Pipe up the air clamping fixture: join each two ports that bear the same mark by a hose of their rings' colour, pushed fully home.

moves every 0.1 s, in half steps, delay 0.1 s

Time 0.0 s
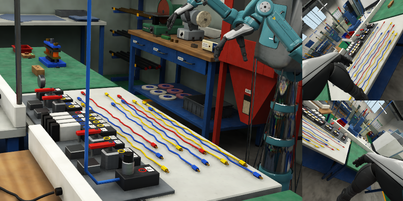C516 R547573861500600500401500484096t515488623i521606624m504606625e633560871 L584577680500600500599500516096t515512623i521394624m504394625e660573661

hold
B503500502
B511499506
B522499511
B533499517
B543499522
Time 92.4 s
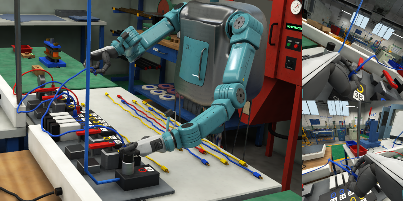C516 R452599675484574435403500523002t517534606i519557607m506545563e487590769 L486639588418537544547500588002t519466606i519442608m506455562e579605642

L512502495499500498500t500497498
L509502496
L505502497500500498500m500500501
Lt499497499
L502502500
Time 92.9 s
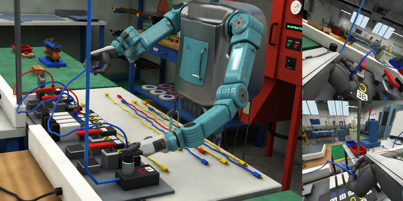C516 R452599675484574435403500523002t517534606i519557607m506545563e487590769 L488639587419539544547500588003t519466606i518441608m506455563e581605642

hold
Lm500500501
hold
hold
Lt500492496i502508496m500500501
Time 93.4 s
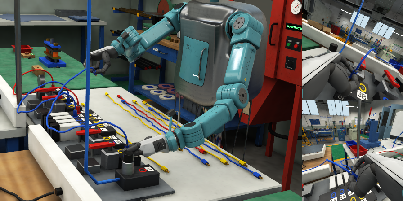C516 R452599675484574435403500523002t517534606i519557607m506545563e487590769 L488639587419539544547500588003t519466606i518441608m506455564e581605642

L502504500t501486493i503513492
L502506500t501483490i503516489
L504510501m500500499
L504512501t500482489i503517489
L504516501m500500498
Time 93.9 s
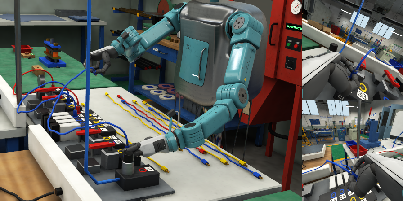C516 R452599675484574435403500523002t517534606i519557607m506545563e487590769 L488640587419539544547500588002t520466607i519442608m506455565e581605642

L501518502
L503518503
hold
L504512501
hold
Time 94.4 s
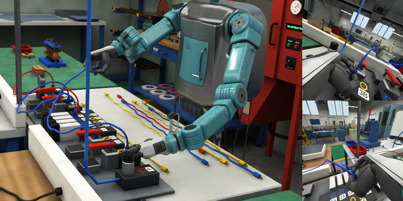C516 R452599675484574435403500523002t517534606i519557607m506545563e487590769 L488641587419538543547501588002t520465607i520442608m506455563e580605642

hold
hold
L502506500t500488494i501511494
L500500500499500496500t500497499i500503499
L500494500495500488500t500501500i500499500
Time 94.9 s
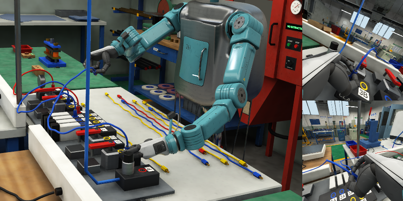C516 R452599675484574435403500523002t517534606i519557607m506545563e487590769 L488641587419539544547500588002t520465607i520442608m506455563e580605642

L500488500489500479500t500502500
L500484502486500474500t500503500i500498500
L497482503485500471500t500503500i500497500
L497484503485502471500t500503500i500496500e523480475
L498484501485500471500
